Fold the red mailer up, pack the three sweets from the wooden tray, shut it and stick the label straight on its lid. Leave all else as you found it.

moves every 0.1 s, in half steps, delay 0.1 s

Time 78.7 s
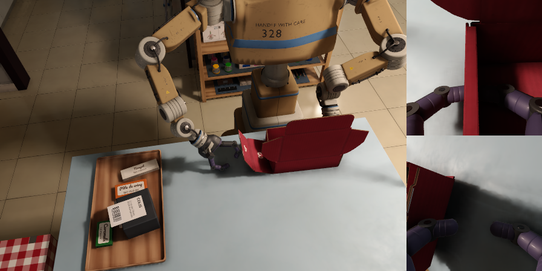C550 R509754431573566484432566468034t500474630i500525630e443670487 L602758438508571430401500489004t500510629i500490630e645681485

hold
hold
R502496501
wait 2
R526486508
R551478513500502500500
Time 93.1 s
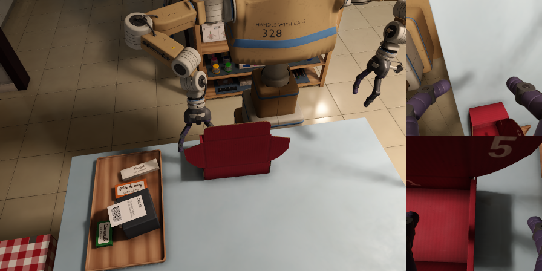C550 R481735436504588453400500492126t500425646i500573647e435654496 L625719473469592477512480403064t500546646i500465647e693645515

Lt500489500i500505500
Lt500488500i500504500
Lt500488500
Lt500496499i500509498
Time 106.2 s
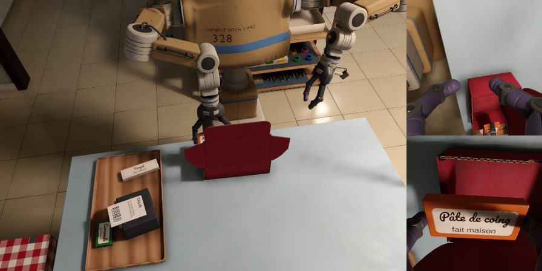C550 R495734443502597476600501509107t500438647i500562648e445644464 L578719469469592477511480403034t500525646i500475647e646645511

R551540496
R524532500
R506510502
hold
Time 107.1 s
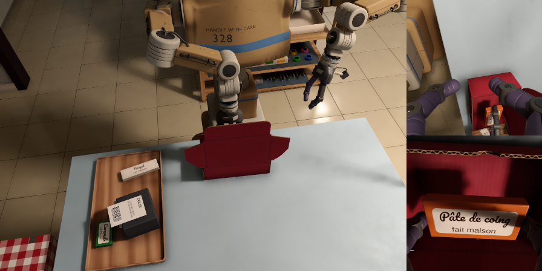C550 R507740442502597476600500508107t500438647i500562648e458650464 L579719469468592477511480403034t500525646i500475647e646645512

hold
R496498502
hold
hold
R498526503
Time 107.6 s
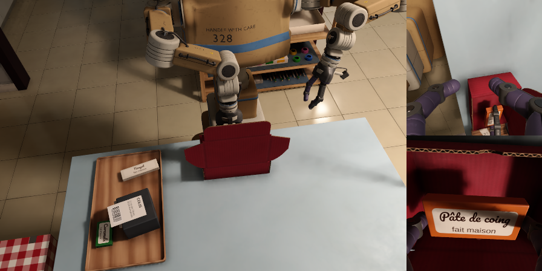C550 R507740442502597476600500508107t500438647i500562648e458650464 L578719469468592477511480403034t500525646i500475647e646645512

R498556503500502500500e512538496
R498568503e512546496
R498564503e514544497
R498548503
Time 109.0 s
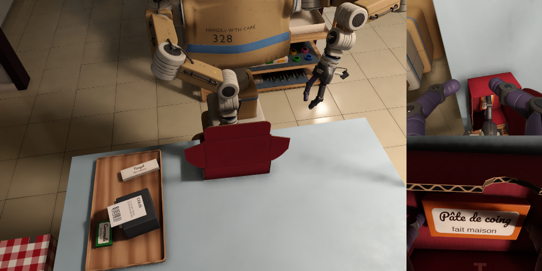C550 R507758442502597476600500508119t500432647i500567647e460661463 L578719469468592477511480403034t500525646i500475647e646645512

hold
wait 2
R499450502
R499402502
R498380503
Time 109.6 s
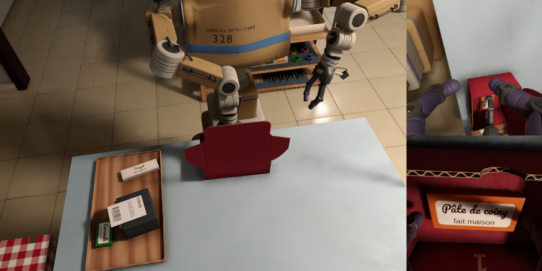C550 R507751442502597476600500508120t500431646i500568647e460659463 L578719469468592477511480403034t500525646i500475647e646645512

R496390502e491418513
R498432503e499444512
R498474503
hold
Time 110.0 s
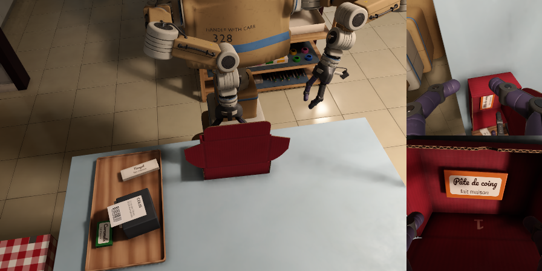C550 R507733442502597475600500508120t500431646i500568647e457644465 L579719469468592477511480403034t500525646i500475647e646645512

R497498501
hold
B498495505
B496486514
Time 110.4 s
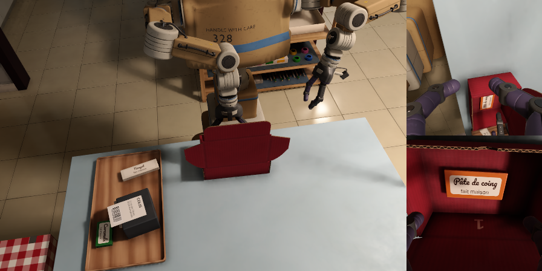C550 R507733442502597476600500508120t500431646i500568647e458643465 L578719469468592477511480403034t500525646i500475647e646645511

B493476524
B490467534
B488460542
B486452550
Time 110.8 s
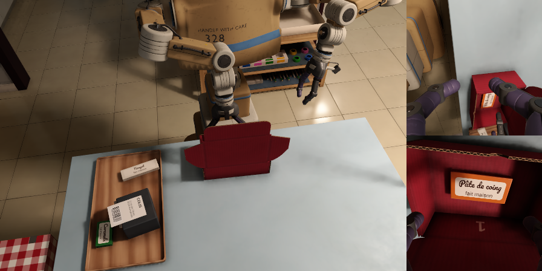C550 R504733443504597476599500516120t500431646i500568647e453643463 L573719476470592475519480404034t500525646i500475647e639645521

B485445556
B484441560
B483438563
B483436565
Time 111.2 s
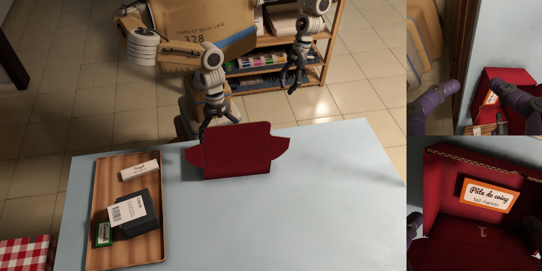C550 R497733446508597477595500532120t500431646i500568647e445643457 L560719490475592470535480409034t500525646i500475647e618645544

B483436565
B483437564
B484441561
B485447554
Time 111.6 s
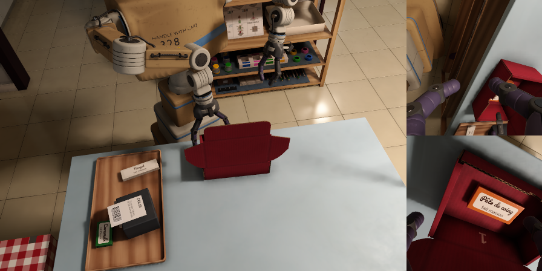C550 R489733447512597479587500550120t500431646i500568647e436644448 L542719502481592466552480417034t500525646i500475647e589645568

B486452549
B488460540
B491470531
B494479522
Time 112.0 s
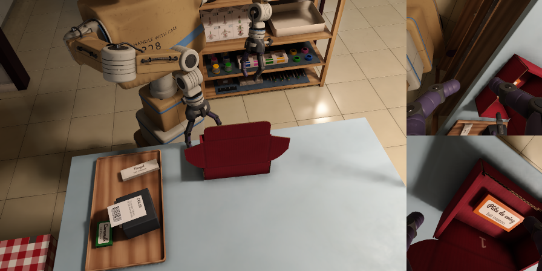C550 R484733447515597481579500561120t500431646i500568647e431644440 L529719509486592464563480425034t500525646i500475647e565645581

B497488512
hold
hold
hold
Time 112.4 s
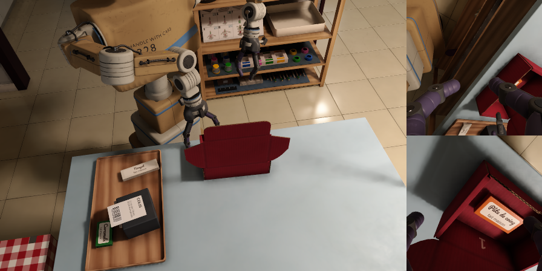C550 R483734446515597481577500563120t500431646i500568647e429644438 L526719510487592463565480427034t500525646i500475647e557645584

hold
hold
hold
hold
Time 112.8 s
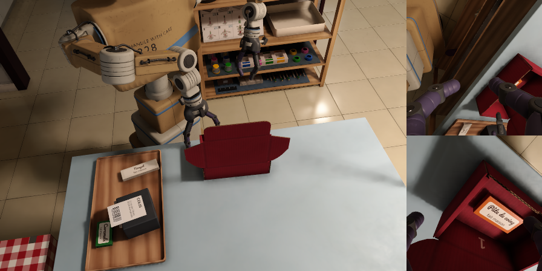C550 R483733447515597481577500563120t500431646i500568647e429643438 L526719510487592463565480427034t500525646i500475647e557645584

hold
R463498470500488500500t500506500i500495500
R426498438500476500500
R409498423501472498500t500505500i500495500
R411498422500472500500i500496500
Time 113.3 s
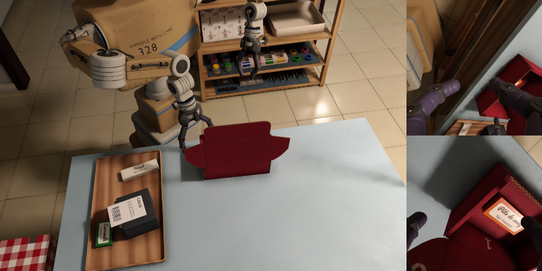C550 R476733440517597482572500570111t500436646i500564647e421643431 L526719510487592463565480427034t500525646i500475647e557645584

R414496424499472502500t500501500e390496456
R414496427500472500500t500498500e389498468
R413498426500472500500t500503501i500493501
R414498424500472500500t500501500i500499500
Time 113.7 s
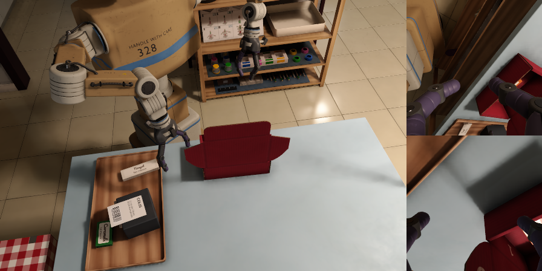C550 R458733424521597486556500583106t500438646i500560647e396643421 L526719510487592463565480427034t500525646i500475647e557645584

R414498424499472502500t500504501i500495501
R414498424499472502500t500500499i500503499
R415498425499470502500
R414498424499470502500
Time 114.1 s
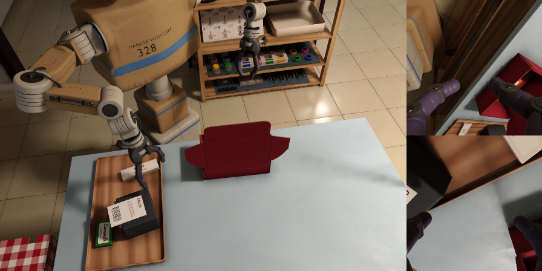C550 R440733408523597491538500593099t500441647i500556647e373646419 L526719510487592463565480427034t500525646i500475647e557645584

R414498424500470500500
R414498427500472500500
R415496425499472502500e473520504
R417496426497472501500e490516500
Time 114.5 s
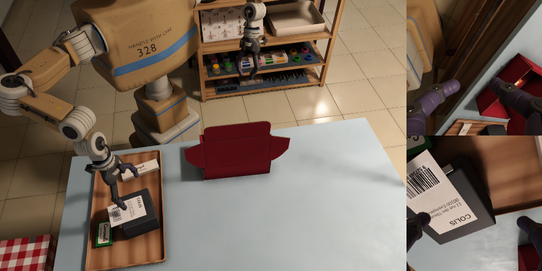C550 R422734391525597497517499599103t500439646i500560646e360649421 L526719510487592463565480427034t500525646i500475647e557645584

R416498428499472502500
R419500427499472502500
R432512436497474501500
R451524452496480502500
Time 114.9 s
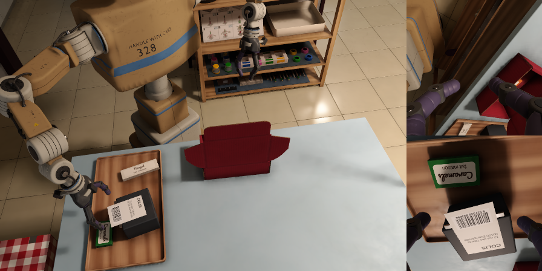C550 R404734375525597502496498600104t500439646i500560646e360651420 L526719510487592463565480427034t500525646i500475647e557645584

R470516472496488502500e541524489
R493502493e521514497
hold
hold
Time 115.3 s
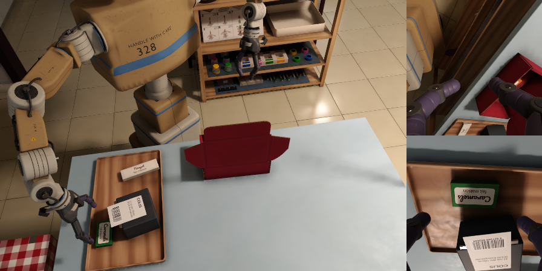C550 R397738368524597504487500599104t500439646i500560646e367655418 L526719510487592463565480427034t500525646i500475647e558645584

R511520505500498500500t500503501i500498501
R520548506t500506501i500493501
R517564504t500504500i500496500
R505568503t500502500i500496500
